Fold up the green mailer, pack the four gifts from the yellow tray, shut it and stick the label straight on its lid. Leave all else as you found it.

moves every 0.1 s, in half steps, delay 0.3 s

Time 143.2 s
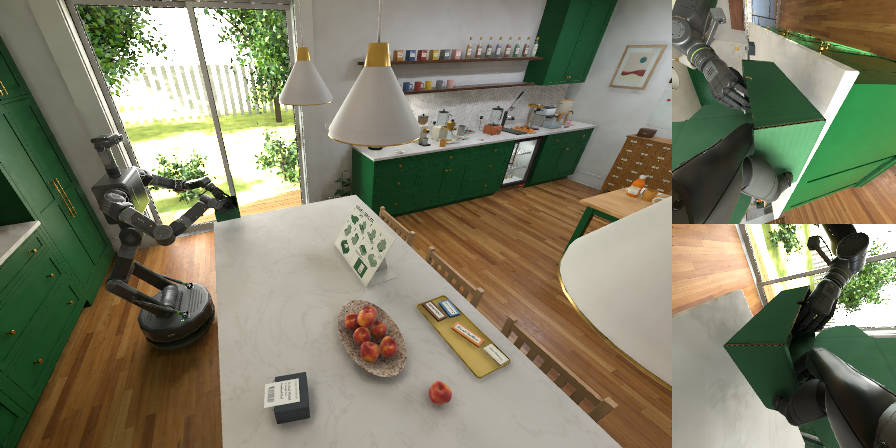C532 R319734664560576524462501592005t516534624i522554625m504554626r487554622l472551609e260716569 L298740714566569528460500592004t512464623i521444624m505444626r488443621l472444609e192724755

B500510487
B500516480
Ll501501500 B500523473
B500529466
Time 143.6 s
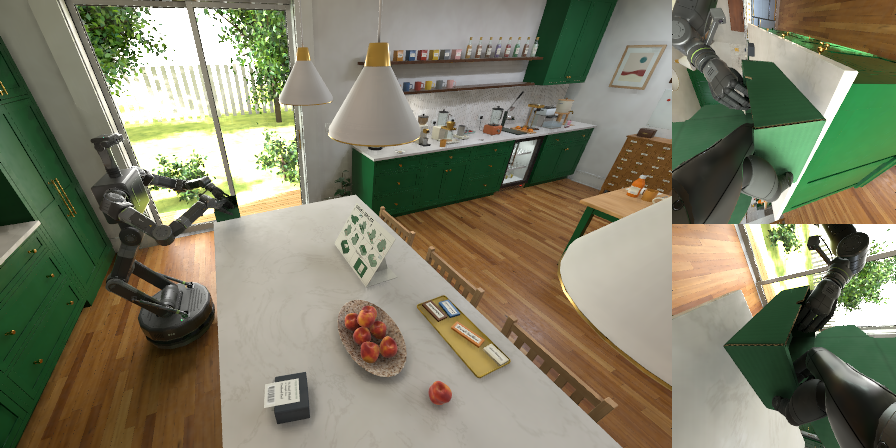C532 R319735663560576524463500593005t516534624i522554625m504554626r487554622l472551609e259716570 L299740713567569528462500592004t512464623i521444623m505445626r488443621l472445609e192724757

B500534459
B500538453
B500543447
B500547442
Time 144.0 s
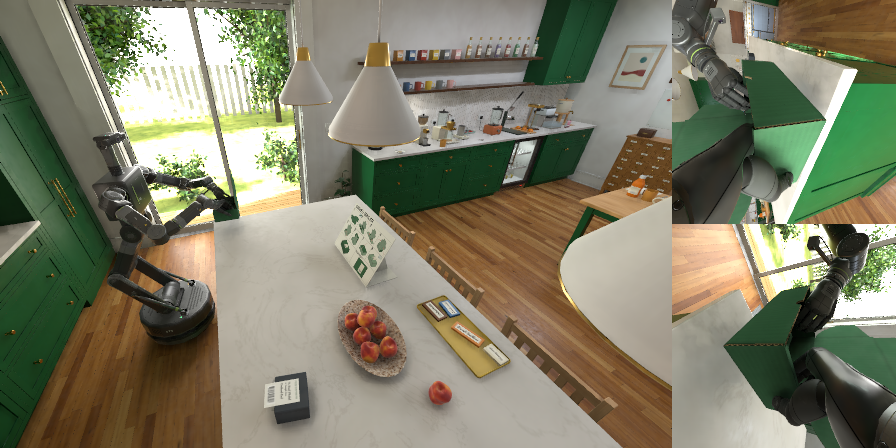C532 R316734661562576518471501596005t516534624i522554625m504554626r487554622l472551609e251716572 L301740712569569522470500595004t512464623i521444623m505445626r488443621l473445609e198724764

B501552436
B502556431
B502559427
B502562424
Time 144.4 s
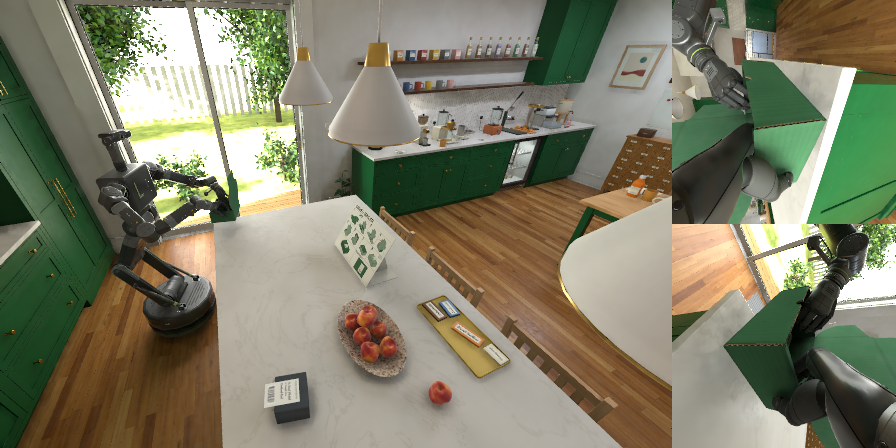C532 R312734655564576509486500599005t516534624i522554625m504554626r487554622l472551609e234716578 L305740708571569511485500599004t512464623i521444623m505445626r488443621l473445609e210724775

B502564421
B502567418
B502569415
B503570414
